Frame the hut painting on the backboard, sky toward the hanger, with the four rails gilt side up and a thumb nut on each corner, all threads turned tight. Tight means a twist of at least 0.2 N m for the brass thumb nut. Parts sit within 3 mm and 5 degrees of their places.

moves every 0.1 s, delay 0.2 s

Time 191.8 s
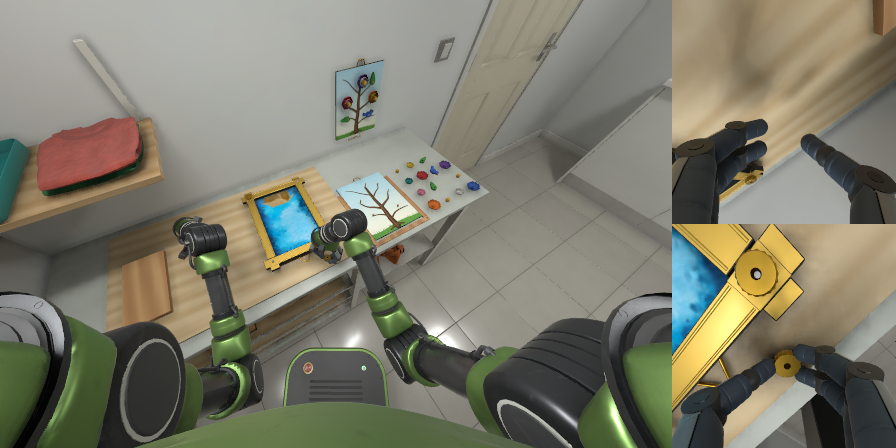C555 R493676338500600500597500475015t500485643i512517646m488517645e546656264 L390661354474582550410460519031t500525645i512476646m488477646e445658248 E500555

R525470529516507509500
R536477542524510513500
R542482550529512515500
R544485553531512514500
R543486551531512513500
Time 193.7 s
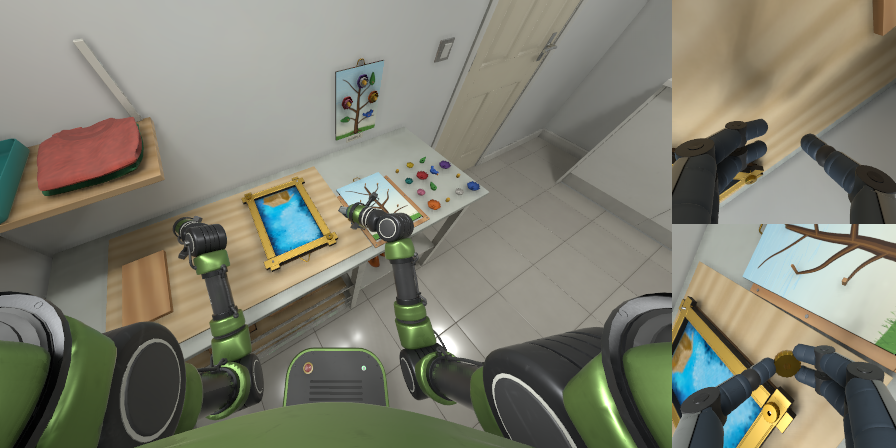C555 R515660368482582554585541466015t500485643i512517646m488517645e555658255 L390661354474582550410460519031t500525645i512476646m488477646e445658248 E500555

R500499499
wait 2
B500500502
B499499508
Rt500517493 B498497518
B498496528
B497495537
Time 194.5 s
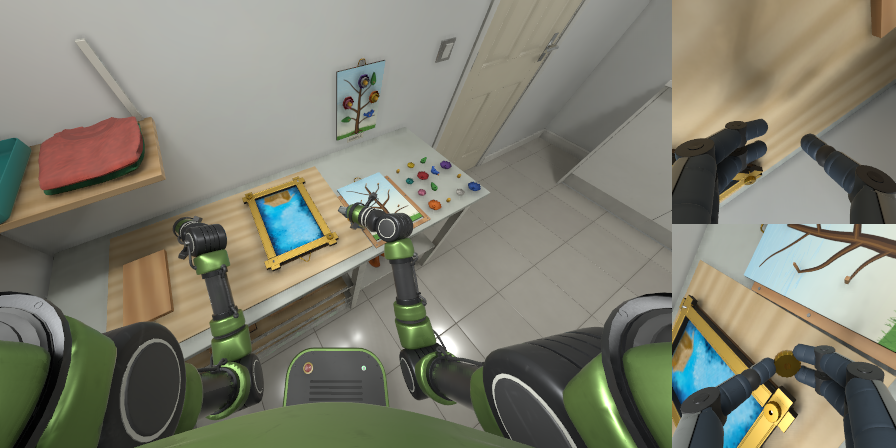C555 R514661368482582554585541466015t500485643i512517646m488517645e555658255 L390661354474582550410460519031t500525645i512476646m488477646e445658247 E500555

B497493546
B496492554
B495491561
B495490568
B495489573
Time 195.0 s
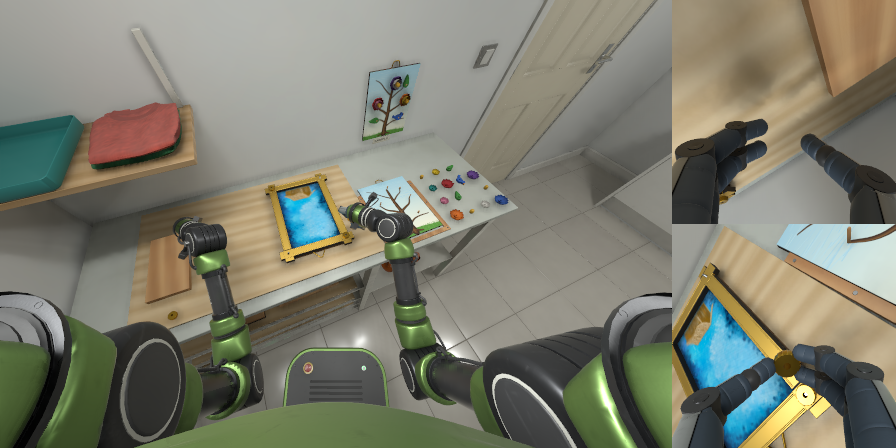C555 R514660368482582554585541466015t500484643i512517646m488517645e554658255 L390661354474582550410460519031t500525645i512476646m488477646e445658246 E500555

B494488578
B494488581
B494487584
B494487584
B493488584
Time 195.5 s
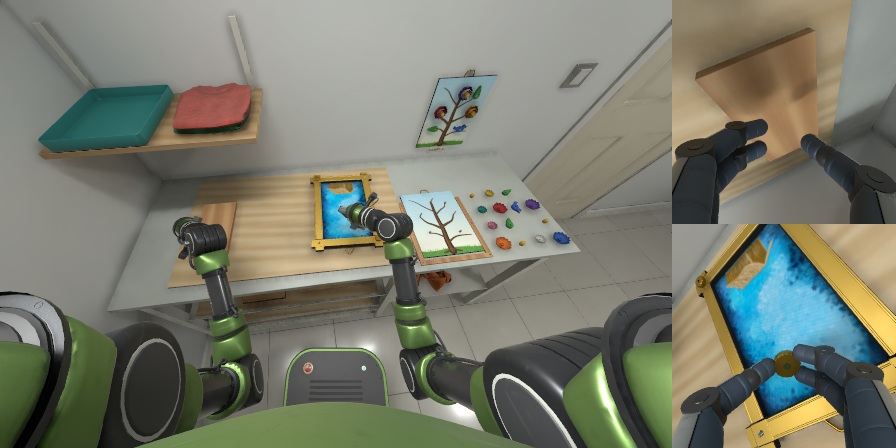C555 R514660368482582554585541466015t500484643i512517646m488517645e554658256 L390661354474582550410460519031t500525645i512476646m488477646e445658246 E500555

B494488583
B494488581
B495488578
B495489573
B495490567
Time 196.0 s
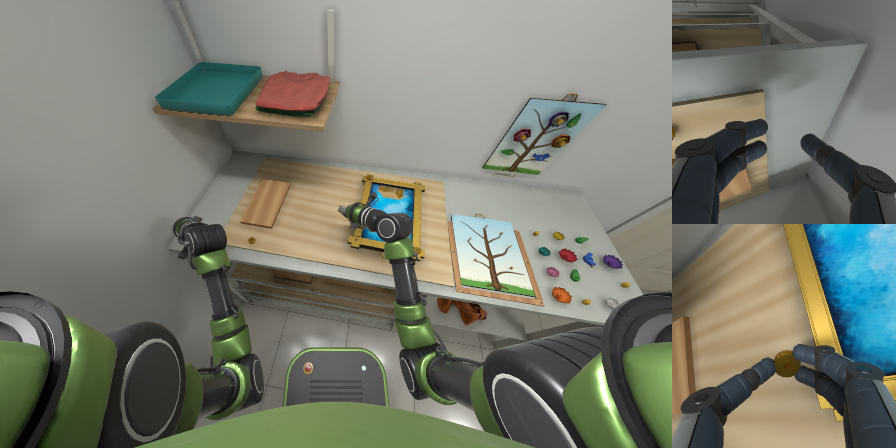C555 R515660368482582554585540466015t500484643i512517646m488517645e554658256 L390661354474582550410460519031t500525645i512476646m488477646e445658246 E500555

B495491560
B496492553
B496494545
B497495536
B498496527
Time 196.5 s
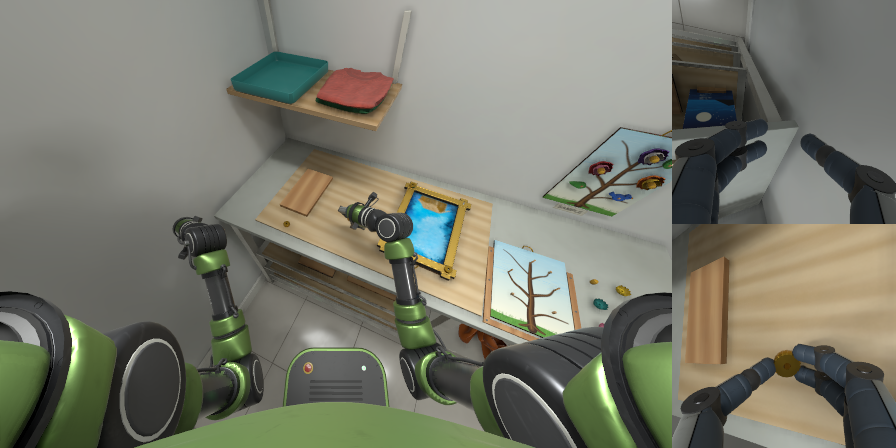C555 R514660368482582554585540466015t500484643i512517646m488517645e554658255 L390661354474582551410460519031t500525645i512476646m488477646e445658247 E500555

B499497518
hold
Ri500483493
hold
hold
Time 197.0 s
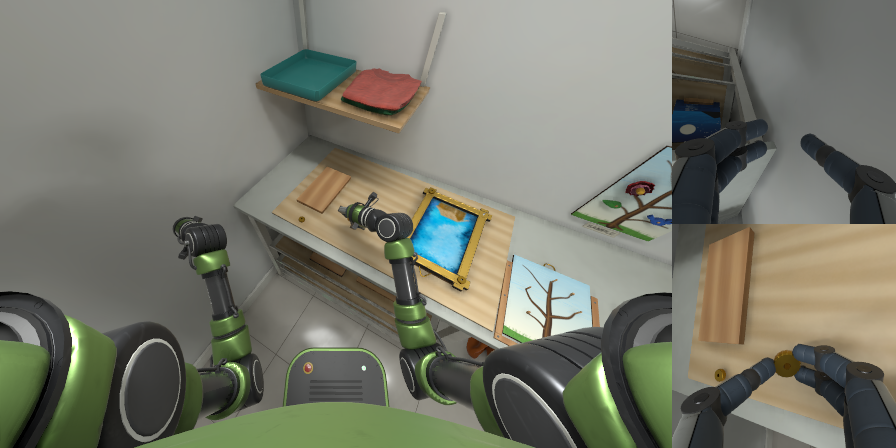C555 R514660368482582554585541466015t500484643i512517646m488517645e554658255 L390661354474582550410460519031t500525645i512476646m488477646e445658248 E500555

L508500502498502499500t500502500i500498500m500497500
L518501506496505499500
L536503513493510498500m500498500
L551504519491515497500
L564506523498518500500
